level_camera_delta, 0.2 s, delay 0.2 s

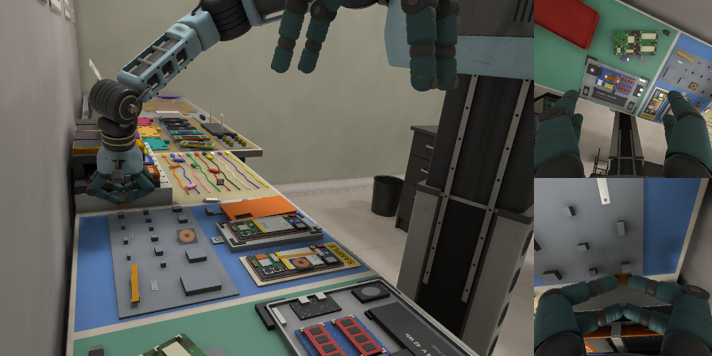R -278 321 733, -8 97 24, -95 0 -30, 9, tips 19 -12 109, 19 13 109, -19 8 106, -19 -7 106. L 73 6 321, 0 100 0, -70 0 71, 112, tips 19 66 131, 19 -66 131, -19 -66 131, -19 66 131. Base. Camera 356, 2 32 95, 100 -7 0

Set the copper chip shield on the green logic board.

R533491492500540500491t500504498i500493496m500499500r500501500 L500500500500500500500 B500500500
